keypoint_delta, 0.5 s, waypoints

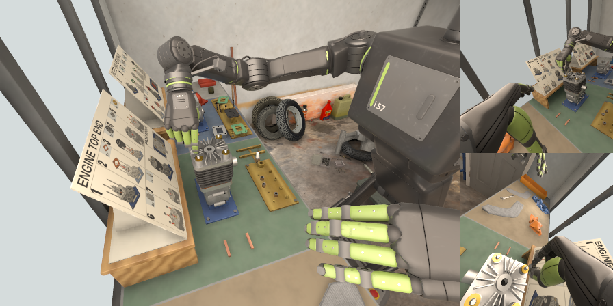R -104 339 427, 1 100 -3, 14 -3 -99, 0, tips 16 36 124, 16 58 125, 7 45 63, -10 42 56, -22 41 51. L 163 265 145, -19 86 47, 96 27 -10, 96, tips 8 30 114, 22 -117 119, 4 -118 124, -14 -119 117, -38 -123 85. Base. Camera 623, -3 65 76, 100 4 0

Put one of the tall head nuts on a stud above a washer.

R502512500499500504501500496t502516495i502485494m500500500r500500500l501499501 L499500500t500500500i500500500r500500499l500499500 B500500500
